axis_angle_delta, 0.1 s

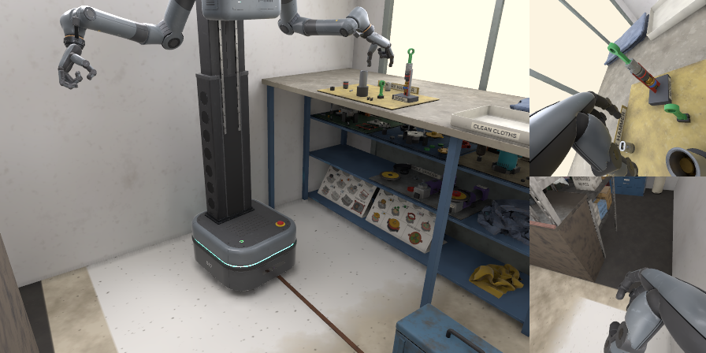R -11 -619 1004, 55 32 -78, -14 -88 -46, 22, tips 17 19 107, 26 73 109, 6 44 75, -13 40 66. L 343 534 992, -9 21 -97, -82 -57 -5, 50, tips 17 -1 124, 28 -90 124, 6 -44 75, -13 -40 67. Base. Camera 1404 -1009 1242, -71 58 -40, 64 77 -2

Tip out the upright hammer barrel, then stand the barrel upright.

right position: -0.2 -0.2 -0.1; gripper: 2.3; thumb: 0.0 -0.1 0.0; index: 0.0 0.0 0.0; middle: 0.0 0.0 0.0; ring: 0.0 0.0 0.0
left position: -0.7 -1.7 0.2; rotation: 0.92 0.35 -0.17 8.8; gripper: 3.6; thumb: 0.0 -1.1 -1.2; index: -0.1 1.0 -1.3; middle: 0.0 0.0 0.0; ring: 0.0 0.0 -0.1
base: 0.0 0.0 0.0
